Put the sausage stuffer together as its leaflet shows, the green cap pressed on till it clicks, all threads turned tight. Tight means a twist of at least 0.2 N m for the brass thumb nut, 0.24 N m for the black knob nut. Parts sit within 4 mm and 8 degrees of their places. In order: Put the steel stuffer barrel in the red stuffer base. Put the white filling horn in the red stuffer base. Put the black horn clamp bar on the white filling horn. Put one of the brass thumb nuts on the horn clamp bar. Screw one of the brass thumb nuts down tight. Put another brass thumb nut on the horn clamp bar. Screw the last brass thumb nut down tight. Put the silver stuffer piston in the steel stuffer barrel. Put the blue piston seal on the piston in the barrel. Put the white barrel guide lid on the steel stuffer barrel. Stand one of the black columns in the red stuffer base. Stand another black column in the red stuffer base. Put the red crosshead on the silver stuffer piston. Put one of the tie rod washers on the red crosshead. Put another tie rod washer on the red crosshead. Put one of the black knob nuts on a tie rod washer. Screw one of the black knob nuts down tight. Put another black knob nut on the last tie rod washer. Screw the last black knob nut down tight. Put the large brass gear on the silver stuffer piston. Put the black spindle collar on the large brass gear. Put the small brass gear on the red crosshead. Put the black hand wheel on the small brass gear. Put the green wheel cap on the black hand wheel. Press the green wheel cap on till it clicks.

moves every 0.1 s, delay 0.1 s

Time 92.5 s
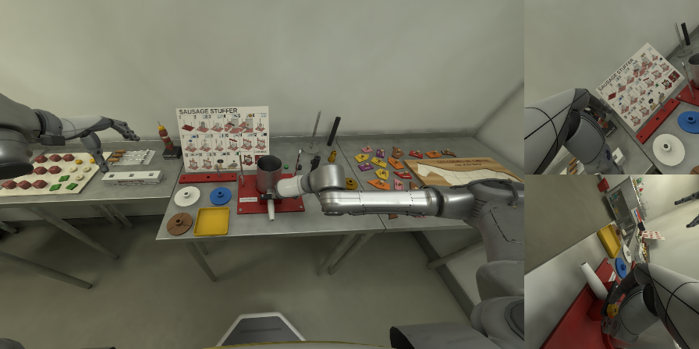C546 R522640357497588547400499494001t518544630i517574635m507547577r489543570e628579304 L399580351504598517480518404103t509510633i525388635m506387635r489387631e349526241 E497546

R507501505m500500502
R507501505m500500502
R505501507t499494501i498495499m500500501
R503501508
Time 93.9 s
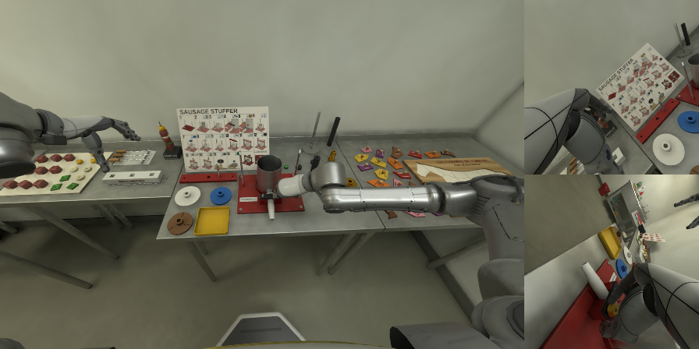C546 R522640359495589546400499492017t515528635i517576636m507547580r489543571e628577306 L399580352504598517480518404103t509510633i525388635m506387635r489387631e349527243 E497546

R506500516i497487497
Ri497487497
hold
Ri497487497
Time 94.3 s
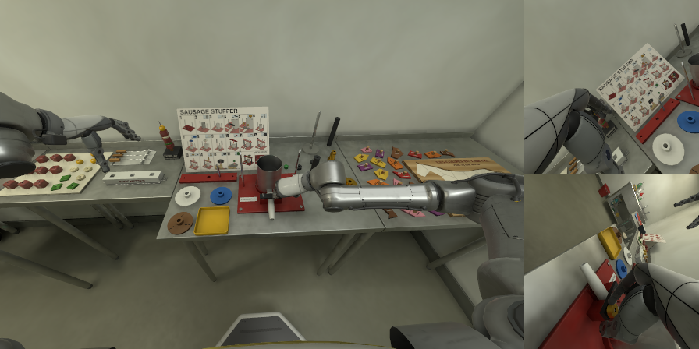C546 R522640359495589545400499491016t515528635i517575636m507547580r489543571e628576307 L399580352504598517480518404103t509510633i525388635m506387635r489387631e349527243 E497546

hold
Ri497486497
R507501517
hold
R507500519i497486496
hold
R507501519502504499500
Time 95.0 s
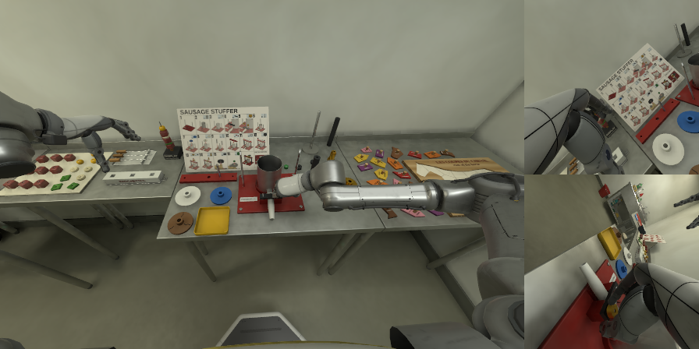C546 R522640361495589546400499491018t515528635i515579636m507547580r489543571e627576308 L400580352504598517480518404103t509510633i525388635m506387635r489387631e349527243 E497546

R508502515i499480496
Ri500477495
Ri501476495
R505499496t500498500i501478495
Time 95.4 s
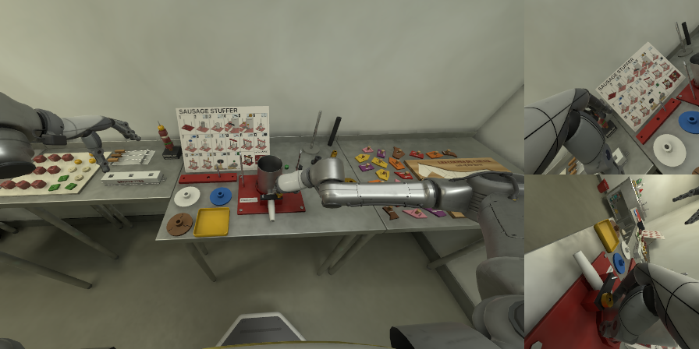C546 R523640363497588547400499494018t515528635i515579636m507546579r489543571e627576305 L400581351504599517480517404103t509510633i525388635m506387635r489387631e349526240 E497546

R499500496t499496500i500480495
R494501498
R493501499
R493500500i500486495
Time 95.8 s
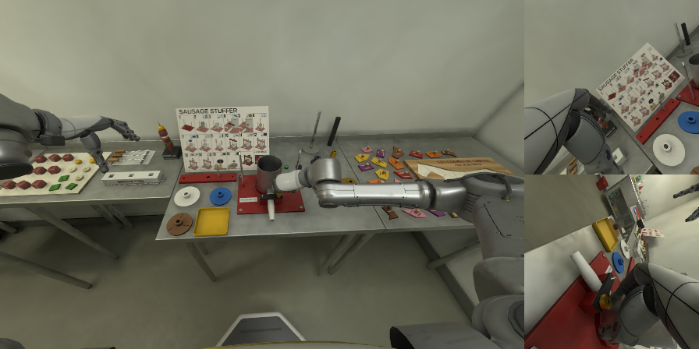C546 R520641364497588547400500495017t514524635i516569634m507546579r489543571e625578307 L399580351504598517480517404103t509510633i525388635m506387635r489387631e349526240 E497546

R495499499i499491496
R497499498i498496498
Ri497499499
R500498498i496502500
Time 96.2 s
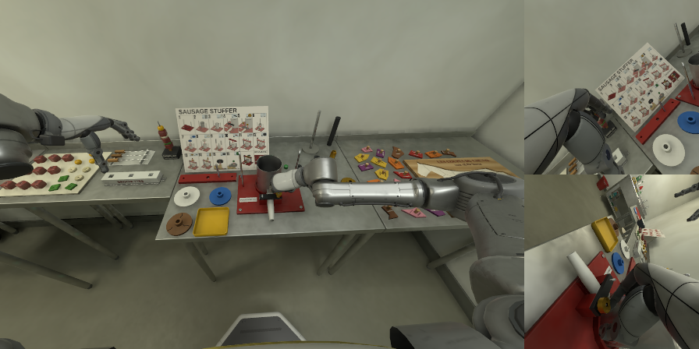C546 R518641364497588547400500495015t514524635i517565633m507546580r489543571e623579309 L399580351504598517480517404103t509510633i525388635m506387635r489387631e349526240 E497546

Ri496504501
Ri496505501
Ri497507501
Ri499507501
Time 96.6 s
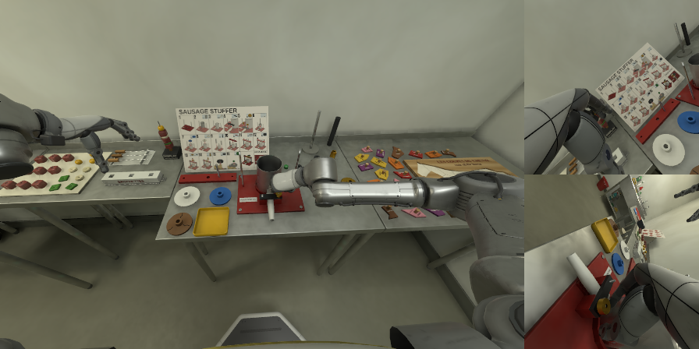C546 R518641364497588547400500495019t514524635i516571634m507547580r489543571e623579309 L399580351504598517480517404103t509510633i525388635m506387635r489387631e349526241 E497546

Ri500506501
hold
R500499498
R499499495
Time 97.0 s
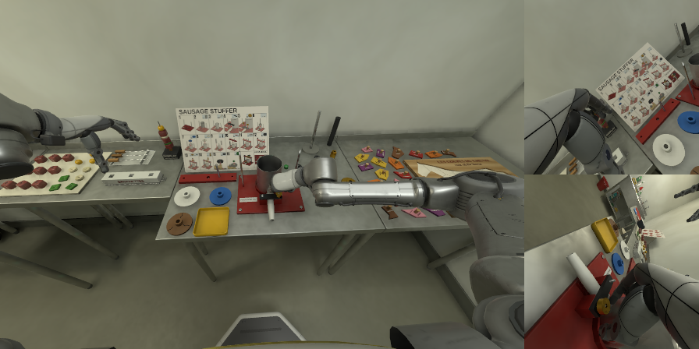C546 R518641364497588547400500495022t514524635i516577635m507547580r489543571e623579309 L399580351504598517480517404103t509510633i525388635m506387635r489387631e349526240 E497546

R498499491
R500499490
R501500490
R502500489
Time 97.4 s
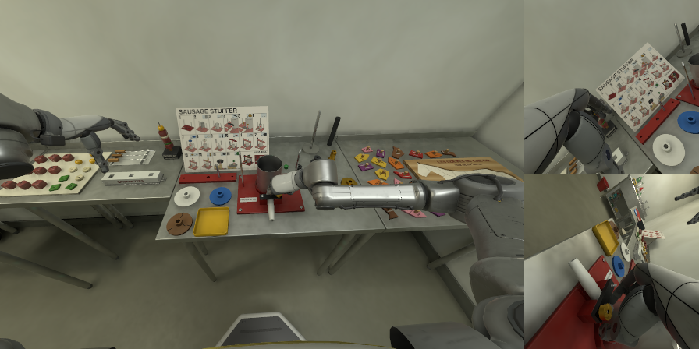C546 R517640361497588547400500495022t514524635i516577635m507547580r489543571e623580308 L399580351504598517480517404103t509510633i525388635m506387635r489387631e349526241 E497546

R501500487
R501500491
hold
hold
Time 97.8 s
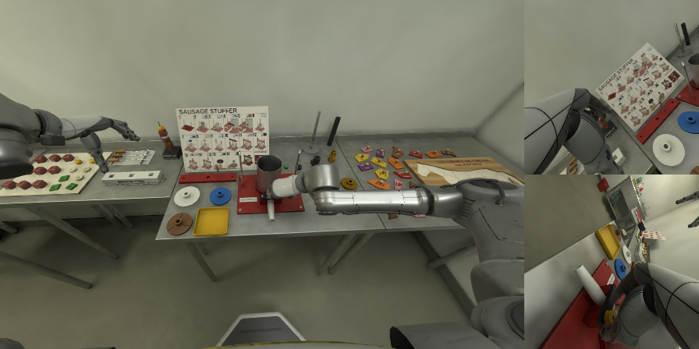C546 R517641357497588547400500495022t514524635i516577635m507547580r489543571e624581306 L399580351504598517480517404103t509510633i525388635m506387635r489387631e349526241 E497546

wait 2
Rt501504499i500499500
R502499498t500503499
R508499499t501511498i501492499m500500499r500500499
R513499499t502521495i503481495m500500497r500500497
R514499499t503531489i504470489m500500496r500500497
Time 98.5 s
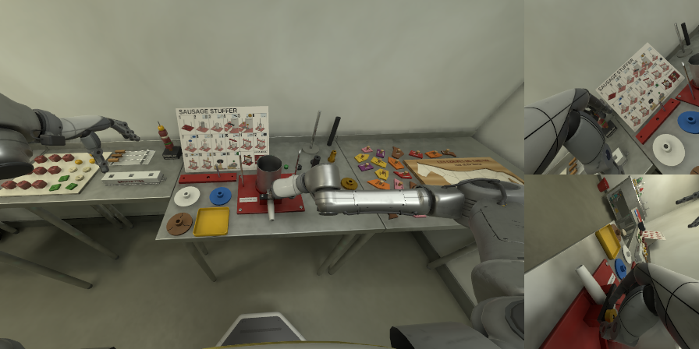C546 R519641357497588547400500495012t516532633i517572635m507547579r489543570e626580305 L399580351504598517480517404103t509510633i525388635m506387635r489387631e349526240 E497546

R513499500t499495501i499501500m500500502r500500502
R511500503t497482505i499503501m500500502r500500503
Rm500500502
R505500505i499498501m500500501
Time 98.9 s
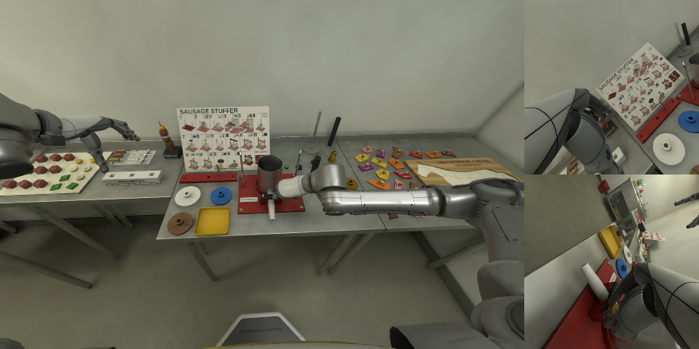C546 R523640357497588547400499494015t515531634i517578636m507547579r489543571e629578304 L399580351504598517480518404103t509510633i525388635m506387635r489387631e349526241 E497546

R503500506
R502501507i499493499
R502501508501502499500i498492499
R503501510
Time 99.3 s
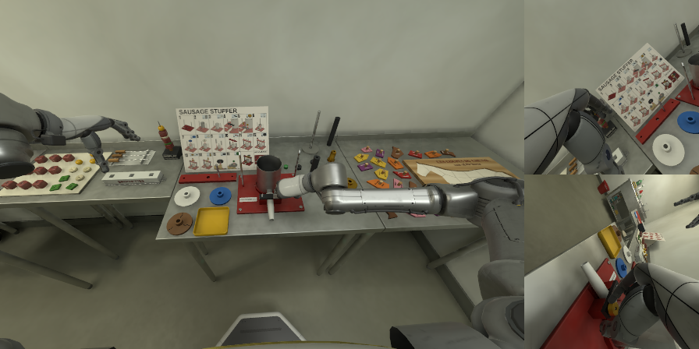C546 R522640358496589546400499493017t515529634i517578636m507547580r489544571e628578305 L399580352504598517480518404103t509510633i525388635m506387635r489387631e349526242 E497546

R504501511i498492498
Ri498492498
R505501511
Ri497491498
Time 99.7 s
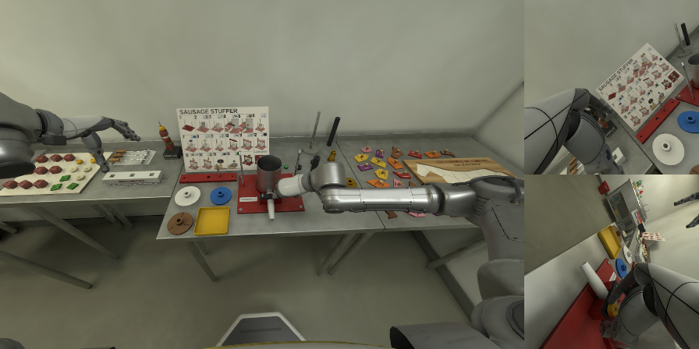C546 R522640359496589546400499493017t515528634i518576636m507547580r489544571e628578306 L399580352504598517480518404103t509510633i525388635m506387635r489387631e349527243 E497546

Ri497491498
R505500511i497490498
R505500512
R505500514i497489498
R505500515i497489498
R506500516i497489498
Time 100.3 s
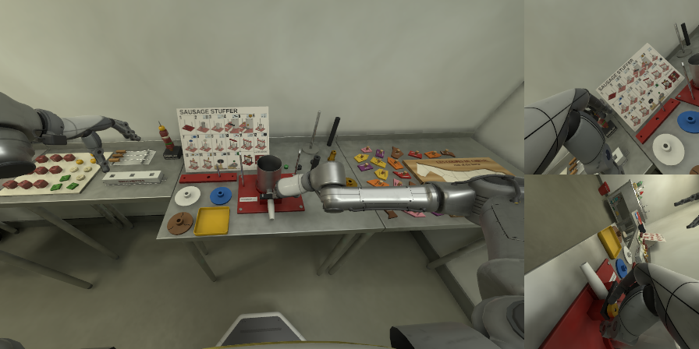C546 R522640359496589546400499492016t515528634i518575636m507547580r489544571e627577307 L399580352504598517480518404103t509510633i525388635m506387635r489387631e349527243 E497546

Ri497489498
Ri496488498
Ri499482497
Ri500478496
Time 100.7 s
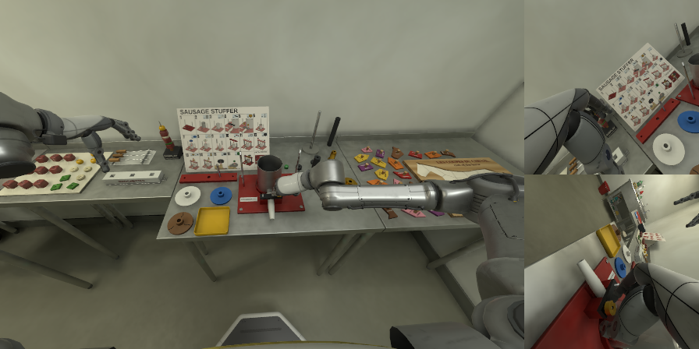C546 R522640361497588547400500493020t515528634i514583637m507547580r489544571e627577306 L400581352504598517480517404103t509510633i525388635m506387635r489387631e349527242 E497546

Ri501477495
R507499499i501475495
R508500501i502473494
R509500502i503472493
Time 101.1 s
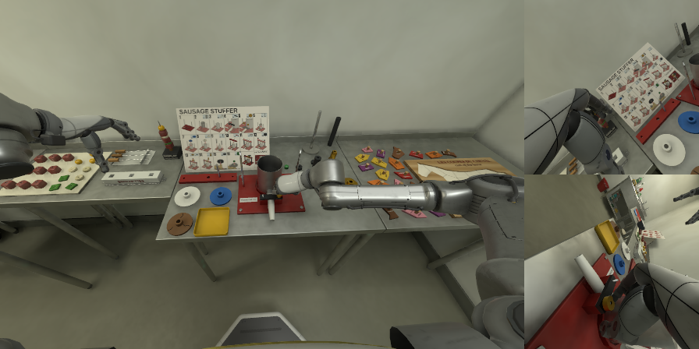C546 R522640362497588547400500495020t515528634i514583637m507547580r489544571e627577306 L400580351504598517480518404103t509510633i525388635m506387635r489387631e349526241 E497546

R510500502i503470492
Ri504468492
R510500501i505466491
Ri505465490
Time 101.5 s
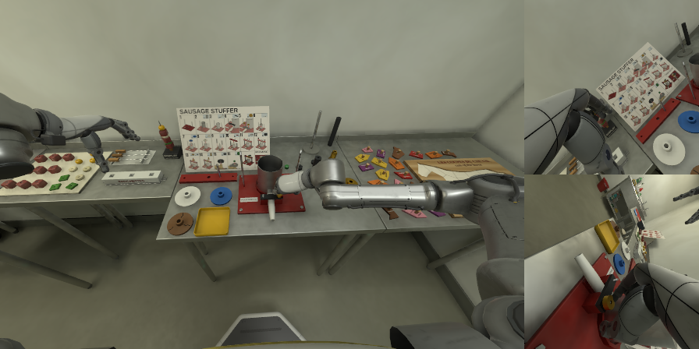C546 R523640362497588547400499494020t515528634i514583637m507547580r489544571e628577305 L400581351504598517480517404103t509510633i525388635m506387635r489387631e350526241 E497546

Ri506463489
R509500501t499497500i505465489
R503500501t499496500
R497500502
R494500502
R494499501i505472490
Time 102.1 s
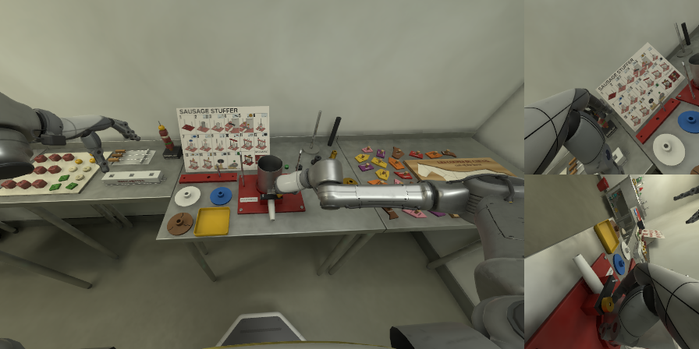C546 R520641362497588547400500495019t514525634i516574635m507546580r489544571e625579307 L400580351504598517480517404103t509510633i525388635m506387635r489387631e349526241 E497546

R496498500i504476491
R499498500i503481493
R501498499i502486495
Ri501489496
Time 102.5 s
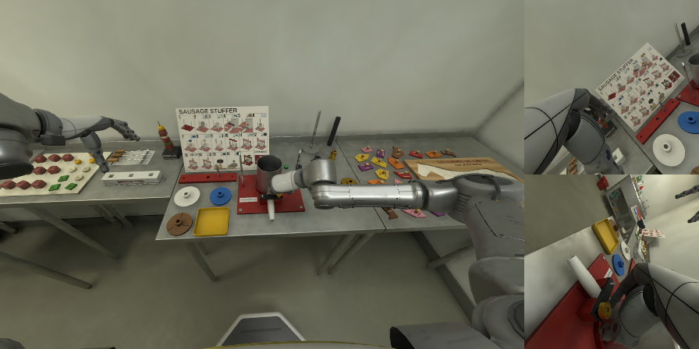C546 R517641363498588547400500495014t514524634i517564632m507546580r489544571e623580308 L400580351504598517480517404103t509510633i525388635m506387635r489387631e349526240 E497546

Ri501492497
Ri500495498
Ri500497499
Ri499499500
Ri499501501
Ri499503501
